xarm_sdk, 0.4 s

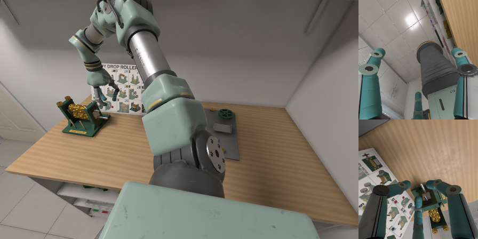R 469 -568 205, 0 1 -100, 82 58 1, 38, tips 0 -27 146, 23 14 146, -23 13 146. L 450 11 434, 0 0 -100, 0 -100 0, 142, tips 0 82 147, 71 -41 147, -71 -41 147. Base. Head -80 42. Camera 38 -85 580, 13 -73 -67, -98 -18 0
right.set_servo_cartesian([469.2, -568.2, 205.4, 179.5, -0.3, 125.3])
right.set_gripper_position(225)
right.move_thumb(0.0, -26.6, 146.3)
right.move_index(23.3, 13.6, 146.3)
right.move_middle(-23.3, 13.5, 146.4)
left.set_servo_cartesian([449.6, 10.6, 433.8, -179.9, 0.0, 0.0])
left.set_gripper_position(850)
left.move_thumb(0.0, 82.0, 146.6)
left.move_index(71.1, -41.0, 146.5)
left.move_middle(-71.1, -41.0, 146.5)
base.move(0.0, 0.0, 0.0)
head.move(-79.9, 42.1)

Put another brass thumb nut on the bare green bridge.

right.set_servo_cartesian([470.1, -568.4, 205.0, 179.6, -0.4, 125.2])
right.move_thumb(0.0, -26.2, 146.5)
right.move_index(23.4, 13.7, 146.3)
right.move_middle(-23.0, 13.6, 146.5)
left.set_servo_cartesian([451.0, 10.7, 433.3, -179.9, 0.1, 0.0])
base.move(-73.7, -2.9, 0.0)
head.move(-79.8, 42.1)
